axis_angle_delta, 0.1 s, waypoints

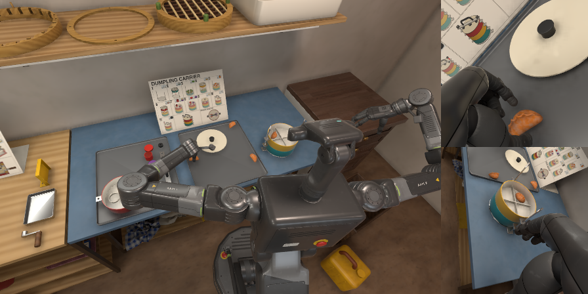R 371 -446 272, 0 0 -100, 34 94 0, 96, tips 15 -12 123, 21 106 124, 4 106 125, -13 107 122, -28 104 102. L 444 350 31, 0 0 -100, -100 -3 0, 26, tips 15 -18 125, 15 -75 126, 7 -43 74, -10 -40 66, -22 -39 60. Base. Camera -262 324 985, 62 -10 -78, -9 -99 5

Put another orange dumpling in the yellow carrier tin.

right position: -0.1 0.1 0.1; rotation: -0.19 -0.58 -0.79 0.7; thumb: 0.0 0.0 0.0; ring: 0.0 0.0 0.0; little: 0.0 0.0 0.0
left position: 0.0 0.0 -1.2; rotation: 0.37 -0.53 0.77 0.2; gripper: 2.6; thumb: 0.0 0.0 0.0; index: 0.0 0.0 0.0; ring: 0.0 0.0 0.0; little: 0.0 0.0 0.0
base: 0.0 0.0 0.0
